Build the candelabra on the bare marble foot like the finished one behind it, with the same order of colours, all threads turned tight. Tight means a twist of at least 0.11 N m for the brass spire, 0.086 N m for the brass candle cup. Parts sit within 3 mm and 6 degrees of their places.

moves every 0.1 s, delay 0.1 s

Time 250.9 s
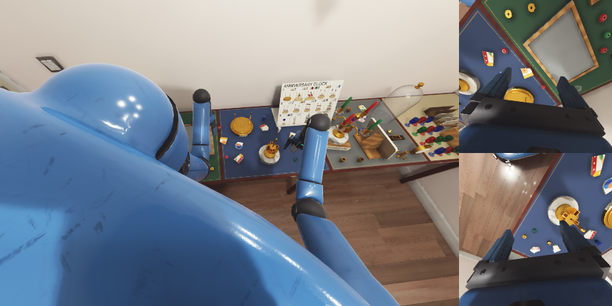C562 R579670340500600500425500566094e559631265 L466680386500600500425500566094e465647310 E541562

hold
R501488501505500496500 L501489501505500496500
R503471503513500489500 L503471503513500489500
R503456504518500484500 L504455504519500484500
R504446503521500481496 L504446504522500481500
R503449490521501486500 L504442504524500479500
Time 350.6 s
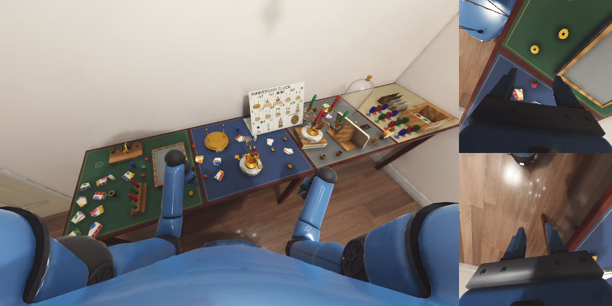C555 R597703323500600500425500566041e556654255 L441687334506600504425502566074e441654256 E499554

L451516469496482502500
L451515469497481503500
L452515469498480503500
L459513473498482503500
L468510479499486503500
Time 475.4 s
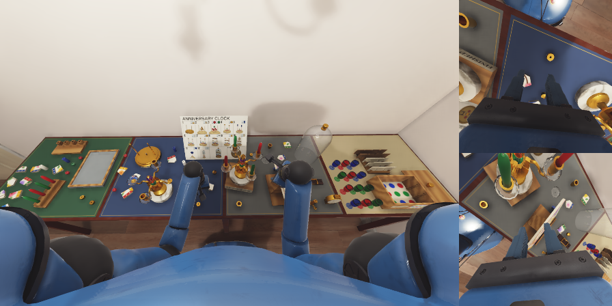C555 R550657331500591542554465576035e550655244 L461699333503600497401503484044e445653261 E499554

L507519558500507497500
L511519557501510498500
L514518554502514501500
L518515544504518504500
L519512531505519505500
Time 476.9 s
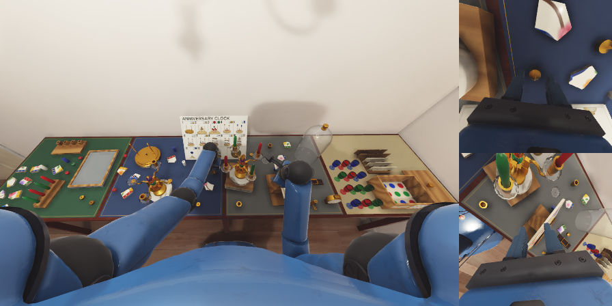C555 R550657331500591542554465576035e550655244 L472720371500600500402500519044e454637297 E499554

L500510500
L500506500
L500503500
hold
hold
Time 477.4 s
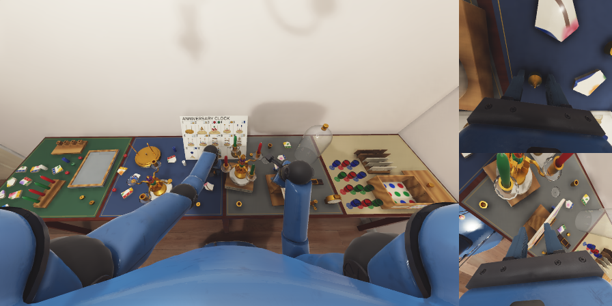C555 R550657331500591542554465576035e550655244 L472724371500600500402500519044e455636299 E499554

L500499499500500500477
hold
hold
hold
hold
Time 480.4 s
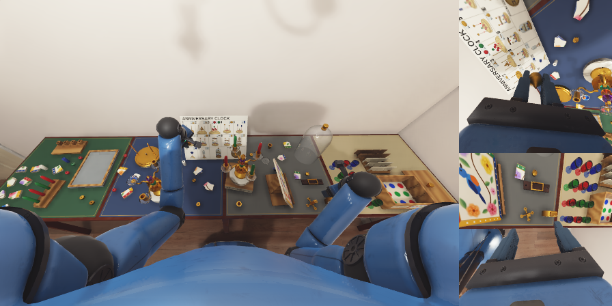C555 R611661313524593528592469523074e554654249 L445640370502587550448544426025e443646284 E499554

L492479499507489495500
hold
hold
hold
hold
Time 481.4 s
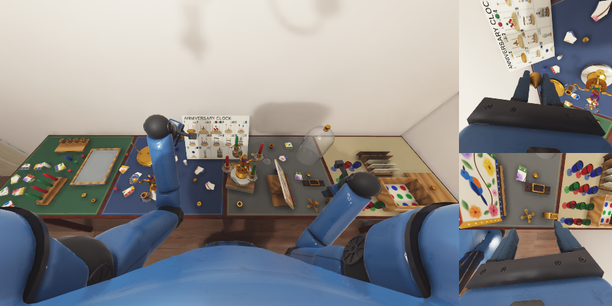C555 R610661313524593528592469523074e553654249 L442633369500582557461552424025e442645284 E499554

B496492550
B495491558
B494490565
B494489570
L500499499 B494488573
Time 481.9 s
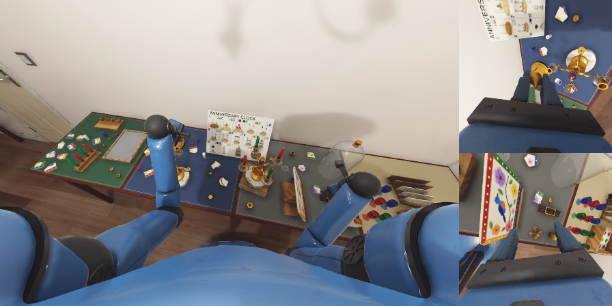C555 R611661313524593528592469523074e554654249 L442633369500582557461553424025e442645284 E499554

B494488573
B495489569
B495490563
B496491556
B496493546
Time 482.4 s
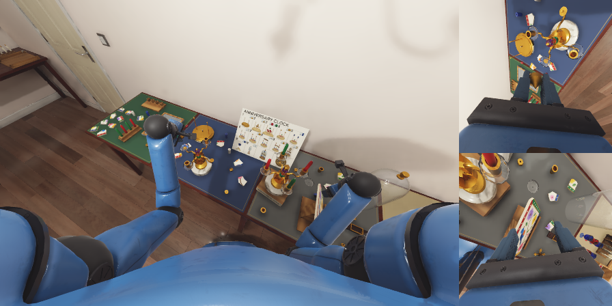C555 R611661313524593528592469523074e554654249 L442633369500582557461553424025e442645284 E499554

B497494535
B498496523
B499499510
hold
hold
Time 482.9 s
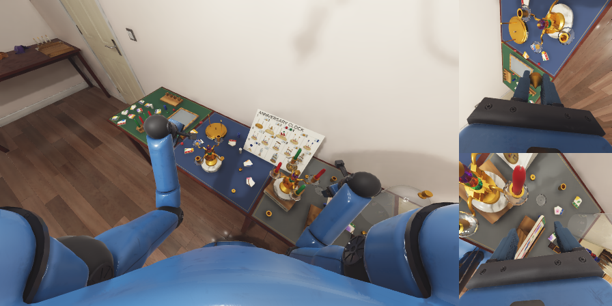C555 R610661313524593528592469523074e553654249 L442633369500582557461553424025e442645284 E499554

hold
hold
hold
R516505507501508503500 L500486514501492495500
R532511515502517506500 L500472531503484489500
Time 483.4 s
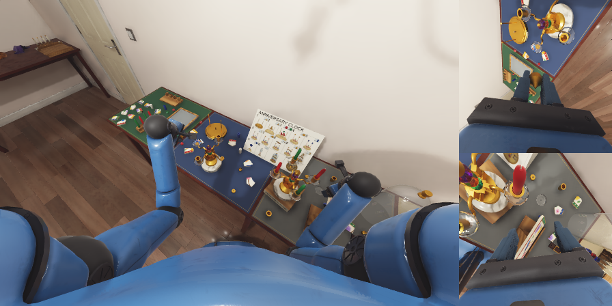C554 R613662315524593528594470518074e556654251 L442631372500582557467554423025e442644288 E499554

R541517522502523508500 L501464542503480485500
R544524528502524510500 L501460545503477483500
R537532530500521512500 L500462540502479485500
R526539530497514512500 L500470531501484488500
R515547526493502511500 L499483515501491493500
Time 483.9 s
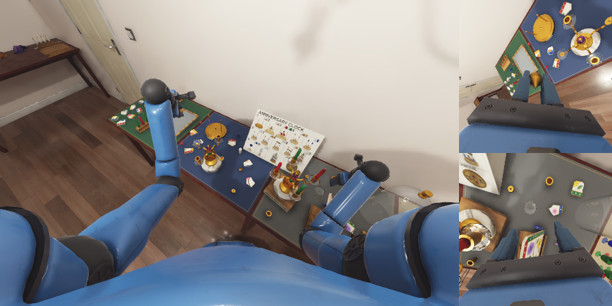C555 R633678329514597519598490481074e571649265 L442612393500580560513559421025e442628309 E499554

R507552521490491509500 L499493503
R501556516490481506500 L499498499501499500500
R497556512490475504500
R494549506492474501500
R493538502495477499500
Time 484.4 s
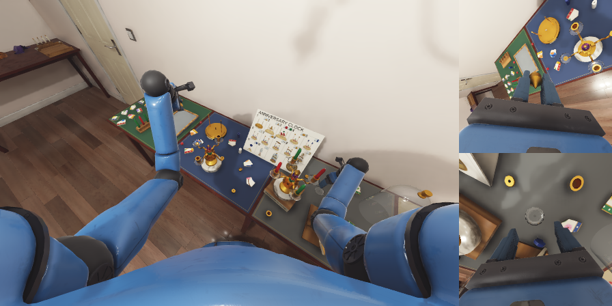C555 R634707337499600502599500516074e580643278 L442610395500579561517560422025e442627310 E499554

R495522499498486499500
hold
hold
R500499500
R500501501
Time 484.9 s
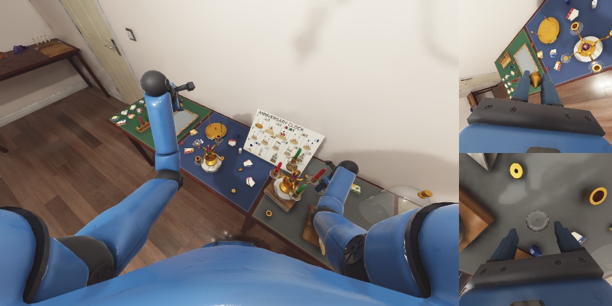C554 R633713338500600500596500528074e580642279 L442610395500579561517560422025e442627310 E499554

R502507502
R503512502
R502516501
R501518500
R501517500
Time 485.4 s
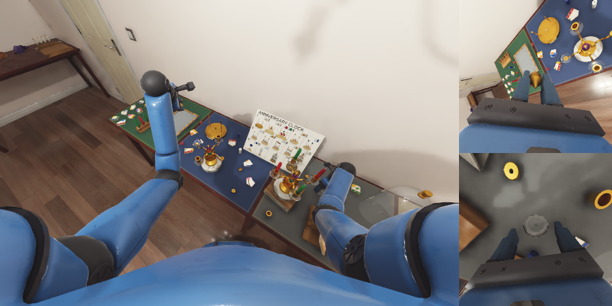C555 R634720338500600500596500528074e582641281 L442610394500579561517560422025e442627310 E499554

R501514500
R500511499
R499507499
hold
R500500500
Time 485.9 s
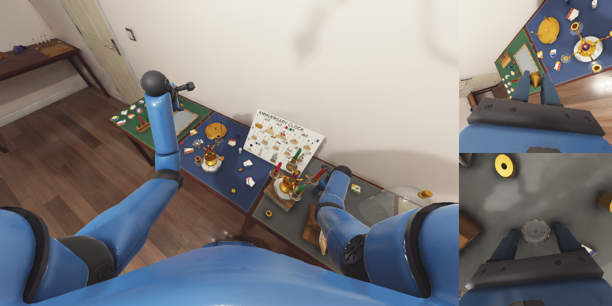C555 R634725338500600500596500528074e584639282 L442610395500579561517560422025e442627310 E499554

R500499500500500500475
hold
hold
hold
hold
hold
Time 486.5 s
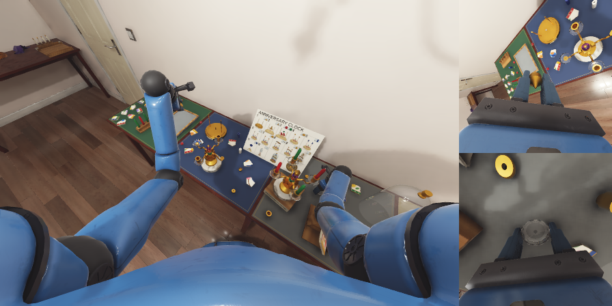C555 R634725338500600500596500528054e584639282 L442610395500579561517560422025e442627310 E499554

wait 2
R500483500
R500465500500500501500
R499455502501504506500
R496450508502509512500
R491446518501514520500
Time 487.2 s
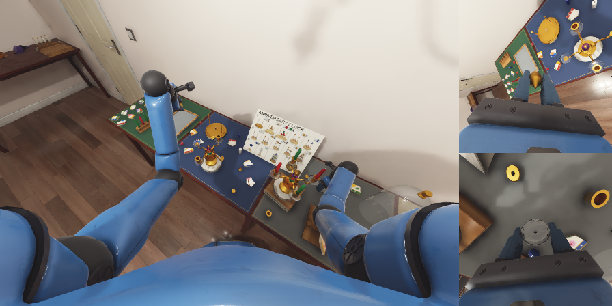C555 R634709339494600502597505523054e584640281 L442610395500579561517560422025e442627310 E499554

R485445527499517526500
R480447533494516525500
R475450535490513521500
R469455536487510513500
R464461536486508505500
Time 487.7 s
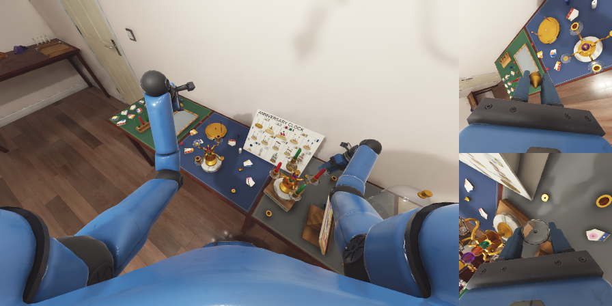C555 R623681356456590500590544494054e595621298 L442610394499579561517560422025e442627310 E499554

R458470536489505497500
R455479535492503492500
R452486533495500490500
R450490530498496490500
R446493525501489491500
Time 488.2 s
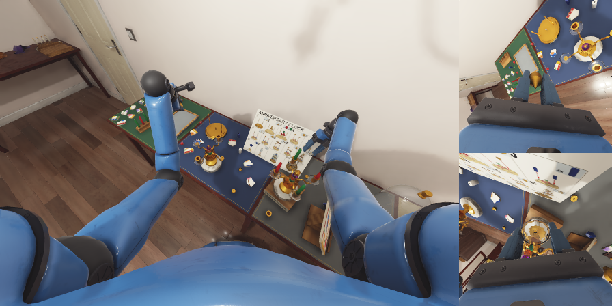C555 R599668375465593487593532482054e582615313 L442610394499579561517560422025e442627310 E499554

R444497519503483493500
R441501513503478495500
R440503509502475497500
R439504505502473498500
R439504501502473498500
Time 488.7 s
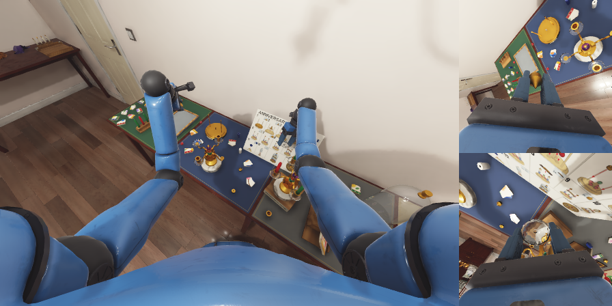C555 R567668384482596480595522520054e561617317 L442610395499579561517560422025e442627310 E499554

R439503498502472499500
R439503496503471500500
R440504493504472500500
R439505490505472501500
R439505489506472501500
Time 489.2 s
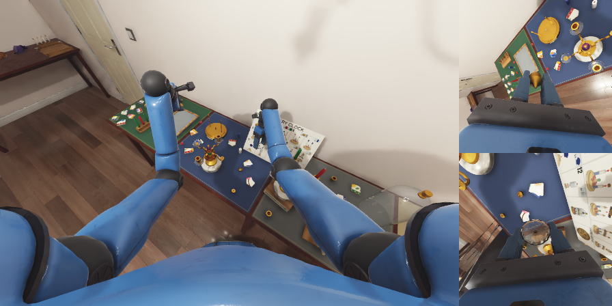C555 R532671383495598480571517569054e541622314 L442610394499580561517560422025e442627310 E499554

R440505488507472501500
R440505487508471502500
R441505487509472502500
R449504488509476502500
R460503490507482502500
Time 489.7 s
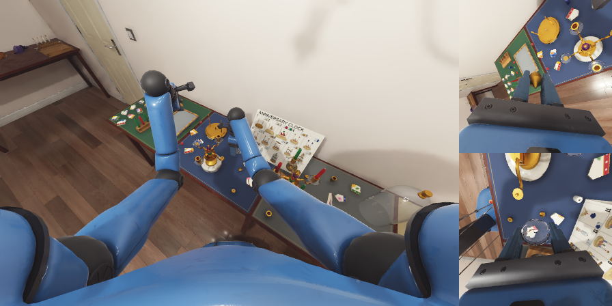C555 R499674376501600495524505597054e526628304 L442610395499580561517560422025e442627310 E499554

R478502494504490501500
hold
R501500500
L501500500
hold
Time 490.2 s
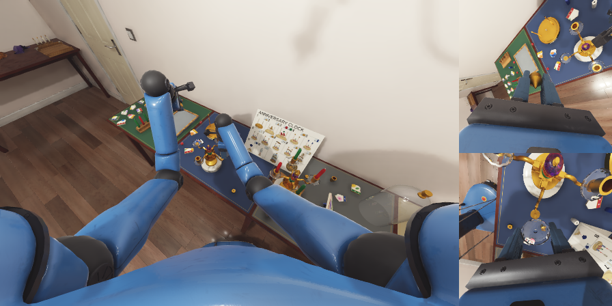C555 R491675374500600500511500599054e523629302 L442610394500579561517560422025e442627310 E499554

hold
R494507500
R489514502
R490516502
R493516501
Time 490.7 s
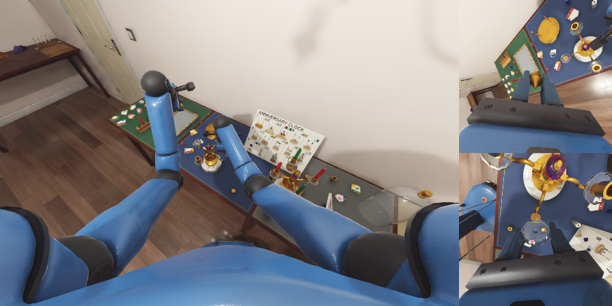C555 R488679375500600500511500599054e522627303 L442610395499579561517560422025e442627310 E499554

R497512500
R500507500
R500506500
R500507499
R499507500
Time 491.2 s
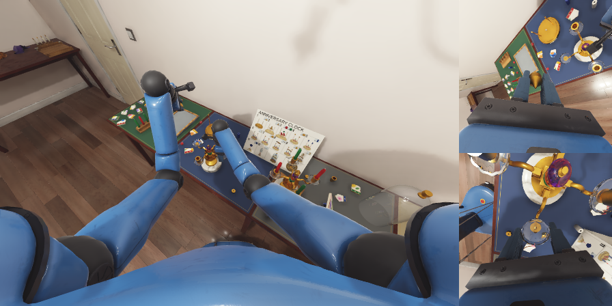C555 R486685375500600500511500599054e521627303 L442610395500579561517560422025e442627310 E499554

R499507500
R500504500
hold
hold
hold
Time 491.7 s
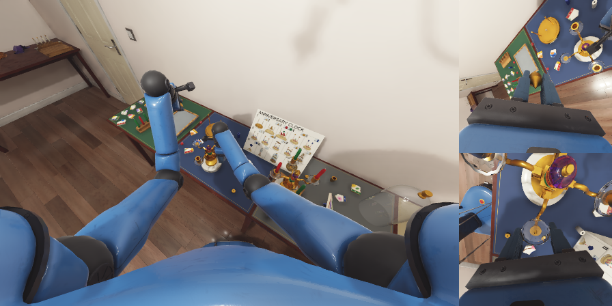C555 R486687375500600500511500599054e521627303 L442610395500579561517560422025e442627310 E499554

R500500500500500500513
hold
hold
hold
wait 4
R501484498 L508519499494493494500
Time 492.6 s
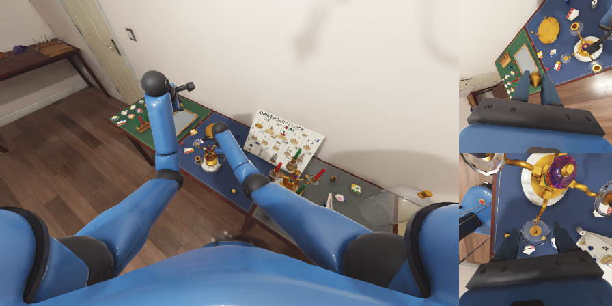C555 R486687375500600500511500599067e521627303 L442610395500579561517560422025e442627310 E499554

R505470495500499500500 L516539498487486488500
R518473483500494499500 L520550496483481487500
R531482469500490498500 L523554494481478487500
R538495458501482499500 L524556493481475489500
R540508452502473500500 L525558492481473491500
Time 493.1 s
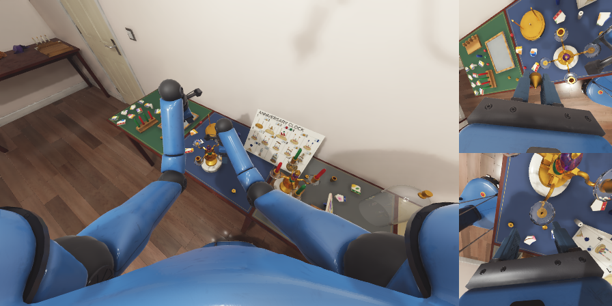C555 R496676366501600501499499600067e529639291 L451635393502593536553529421025e447628308 E499554

R539517449502466500500 L525559491481472493500
R536520450501462500500 L525558490482472495500
R530519455501464499500 L521551491486474498500
R524516463501470499500 L517541492489478500500
R514510477500482500500 L510524494494487500500
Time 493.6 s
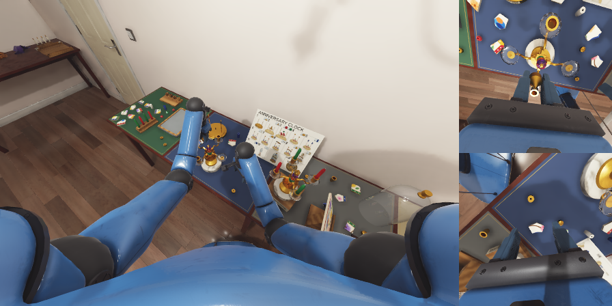C555 R514685340498600505440495580067e542652264 L464666388500600504588502453025e452627309 E499554

R505504491
L500500500
L499499500500500500500
hold
L501501503499500500500
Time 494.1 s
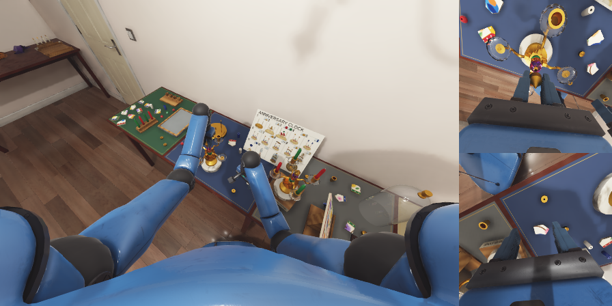C555 R517687336498600505432495573067e544653262 L466670387500600501592500460025e453627309 E499554

L502504507
L502505506
L501505503
L500507501
L499509499
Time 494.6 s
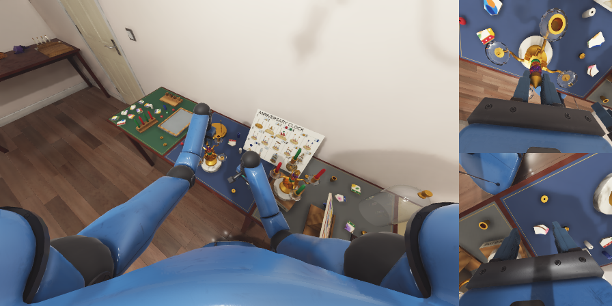C555 R516687336498600505432495573067e544653262 L467673389500600499592500460025e453624311 E499554

L500506499
hold
hold
L499501500500523500500
L500501500500546499500
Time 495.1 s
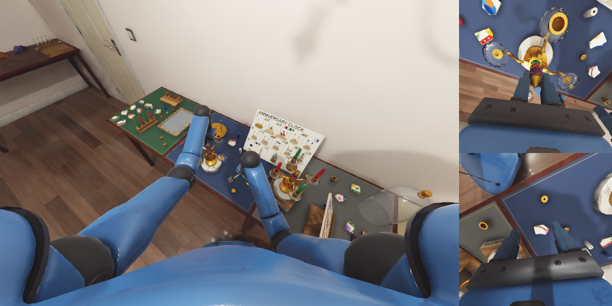C555 R516687336498600505432495573067e544653262 L467675389500600500590500456025e453625311 E499554

L500501500500553499500
L500501500500553500500
L499501500500553500500
L499501500500554500500
L499501500500554500500
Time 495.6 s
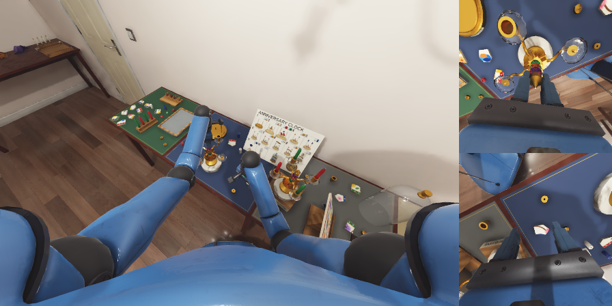C555 R516687336498600505432495573067e544653262 L467675389500600500509500400025e453625311 E499554

L500501500500554500500
L500501500500554500500
L500501500500554500500
L500501500500553500500
L500501500500553500500
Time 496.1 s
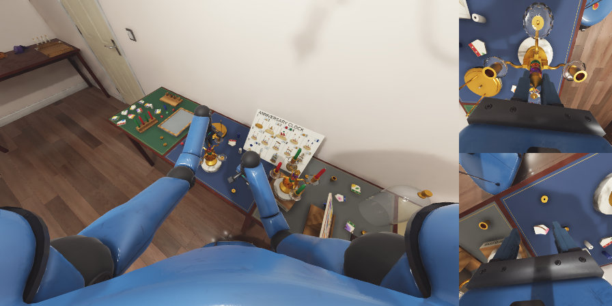C554 R516687336498600505432495573067e544653262 L467675389500600500419500442025e453625311 E499554

L500501500500554499500
L500501500500554500500
L500501500500554500500
L500501500500554500500
L500501500500554500500
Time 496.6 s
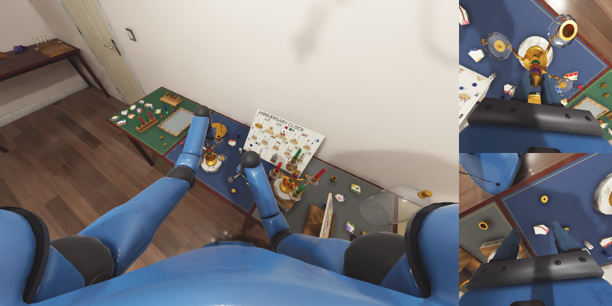C555 R517687336498600505432495573067e544653262 L467675389500600500408500540025e453625311 E499554

L500501500500554500500
L500501500500554500500
L500501500500553500500
L500501500500553500500
L500501500500554500500
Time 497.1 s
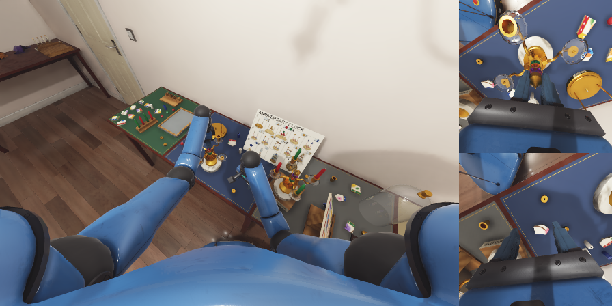C555 R516687336498600505432495573067e544653262 L466675389500600500488500599025e453625311 E499554

L500501500500554500500
L500501500500554500500
L500501500500554500500
L500501500500550500500
L500501500500531500500
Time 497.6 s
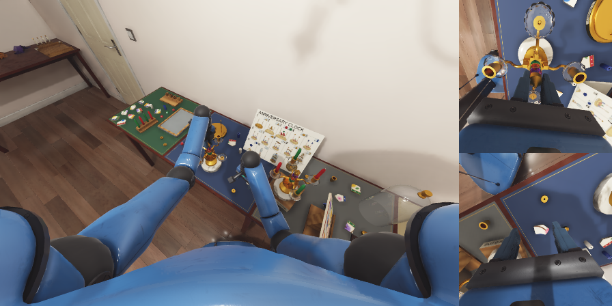C555 R516687336498600505432495573067e544653262 L466675389500600500579500561025e453625311 E499554

hold
hold
hold
L500501499500500500510
hold
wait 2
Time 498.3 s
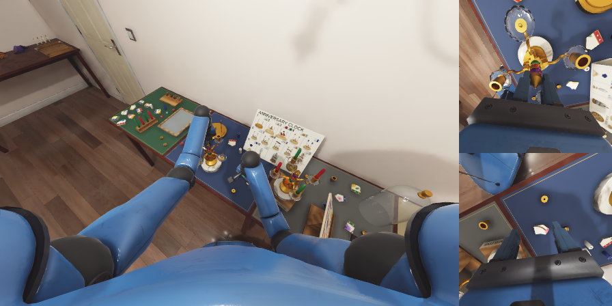C555 R516687336498600505432495573067e544653262 L466675389500600500589500546026e453625311 E499554

L500500500
hold
L500499500500487500500
R500500500 L500499500500465500500
L500499500500451500500
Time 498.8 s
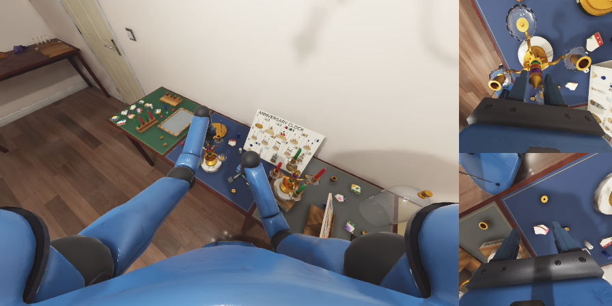C555 R516687336498600505432495573067e544653262 L466675389500600500580500560035e453625311 E499554

L500500500500447500500
L500500500500447500500
L500500500500447500500
L500500499500446500500
L500499499500447500500
